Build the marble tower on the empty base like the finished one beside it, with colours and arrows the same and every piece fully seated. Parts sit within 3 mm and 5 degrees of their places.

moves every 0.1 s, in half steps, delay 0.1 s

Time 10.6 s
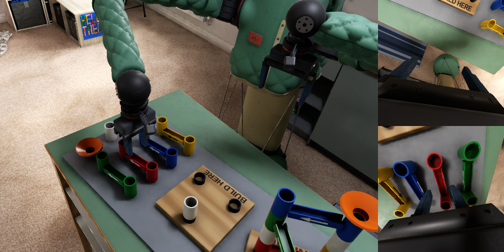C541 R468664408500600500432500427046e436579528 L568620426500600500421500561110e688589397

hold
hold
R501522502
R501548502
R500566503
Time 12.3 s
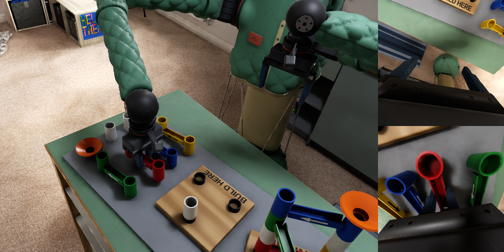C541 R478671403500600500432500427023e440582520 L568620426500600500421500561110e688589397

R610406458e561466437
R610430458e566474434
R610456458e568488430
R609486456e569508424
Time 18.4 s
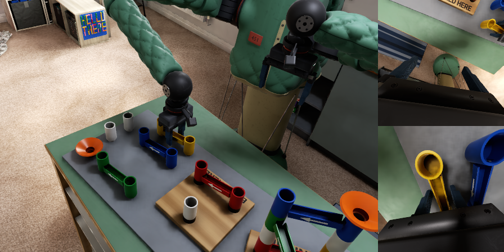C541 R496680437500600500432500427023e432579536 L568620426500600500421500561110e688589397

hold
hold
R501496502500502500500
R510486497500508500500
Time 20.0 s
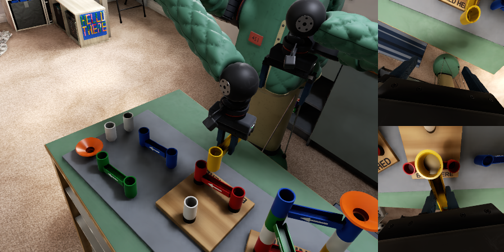C541 R530647388500600501426499568023e478557496 L568620426500600500421500561110e688589397

R464520395497580500500
R468528427498558501500
R477528457498534501500
R488518487498514501500
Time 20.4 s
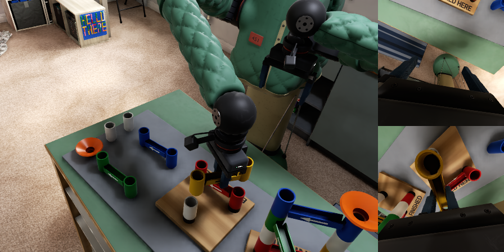C541 R525652369500600501468499595023e488565486 L568620426500600500421500561110e687589397

hold
hold
hold
R500508503e513520483
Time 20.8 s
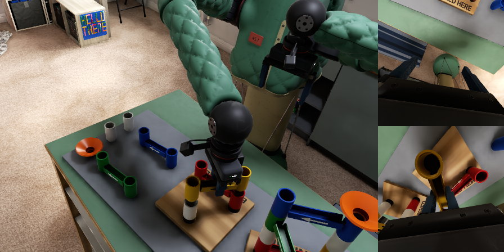C541 R524653367500600500471500596023e488565486 L568620426500600500421500561110e688589397

R500516503
R501518502
R500514503
R501514504
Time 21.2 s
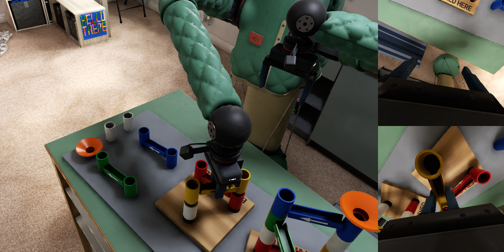C541 R524657367500600500471500596023e488566485 L568620426500600500421500561110e688589397

R501512504
R500510503
R500508503
R500504503
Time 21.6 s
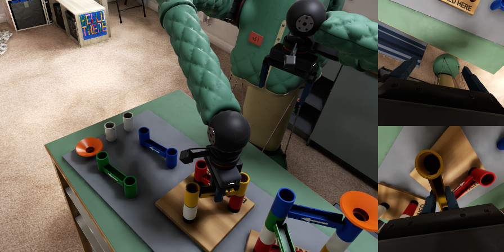C541 R524660367500600500471500596023e488568485 L568620426500600500421500561110e688589397

hold
hold
R500502503500500500523
hold
hold
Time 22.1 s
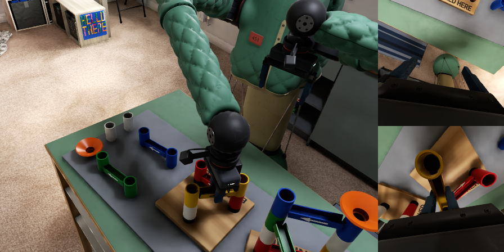C541 R524660367500600500471500596031e488568485 L568620426500600500421500561110e688589397

hold
hold
hold
R499490506
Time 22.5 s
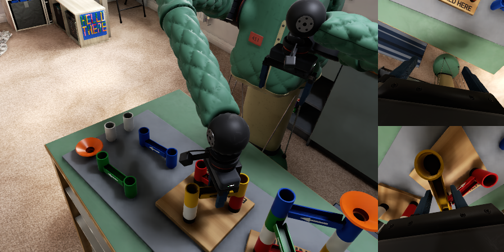C541 R524661367500600500471500596046e488568485 L568620426500600500421500561110e688589397

R501480504
R500458503
R498430504
R484418516500500500512
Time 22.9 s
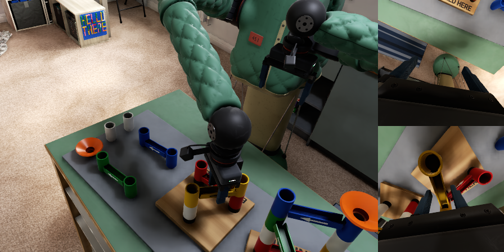C541 R524653367500600500471500596046e488564486 L568620426500600500421500561110e688589397

R466424534500502500500
R438446554500504500500
R415474573500506500500
R400492587500506500500e428484561
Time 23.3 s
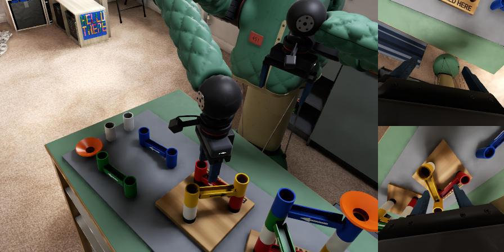C541 R510642380500600500474500597058e478556497 L568620426500600500421500561110e687588397

R398496591500506500500e427486567
R398494590500506500500e428490571
R397496593502506499500e428496571
R396498592502506499500e432498573
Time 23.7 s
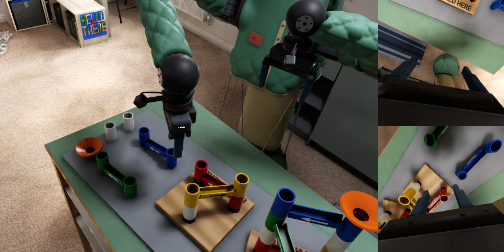C541 R491642396500600500478500597058e462550516 L568620426500600500421500561110e688589397

R397498590500506500500
R396498592501506502500
R397502590501506502500e424536576
R397520590500506500500e418552578
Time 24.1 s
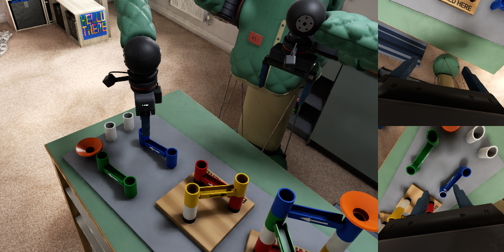C541 R469642414500600500482500598058e447550535 L568620426500600500421500561110e688589397

R396552592500506500500e426554572
R401576588502506499500e427572567
R404588583e428588561
R426576565500504500500e445578547
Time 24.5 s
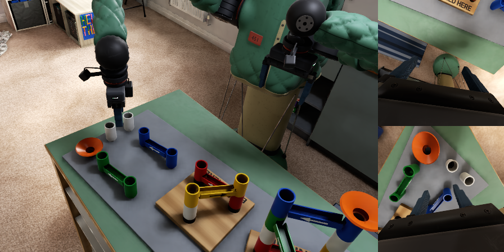C541 R449656432501600500486500599058e431563553 L568620426500600500421500561110e688589397

R451550545e460566531
R479522522e477548509
Re489530495
hold
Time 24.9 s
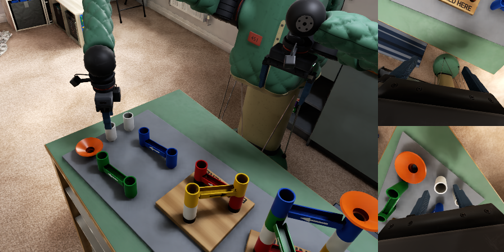C541 R442664438500600500487500599058e425571559 L568620426500600500421500561110e689589398

hold
hold
hold
R500520503
R500544503
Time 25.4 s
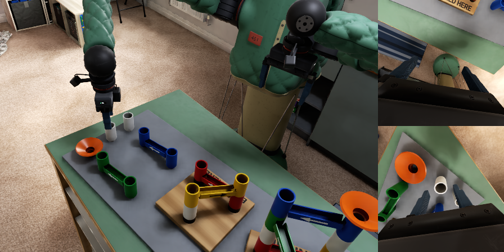C541 R442664438500600500487500599058e425572559 L568620426500600500421500561110e688589397

R501560502
R501558502
R500544503
R500526503500500500460
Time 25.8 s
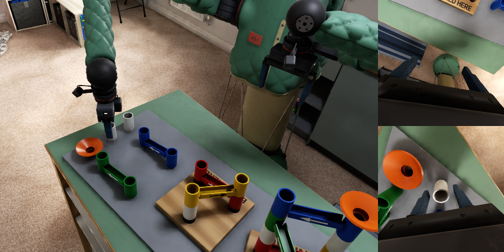C541 R442676438500600500487500599058e424578556 L568620426500600500421500561110e688589397

R501510502500500500460
R502500503500500500460
R500496503500500500461
hold
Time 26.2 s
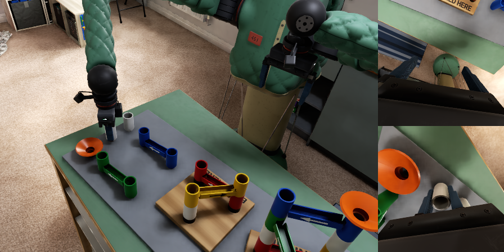C541 R442679438500600500487500599034e424578556 L568620426500600500421500561110e688589397

hold
R503496500
R510488497498502501500
R525474490
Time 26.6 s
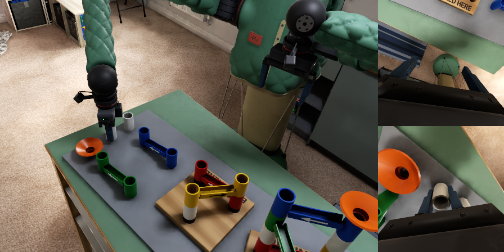C541 R443678437500600500487500599034e424578555 L568620426500600500421500561110e688589397

R553444472500506500500e523476457
R584416452500508500500e537460439
R606396439500510500500e550450425
R612398437500512500500e555454422
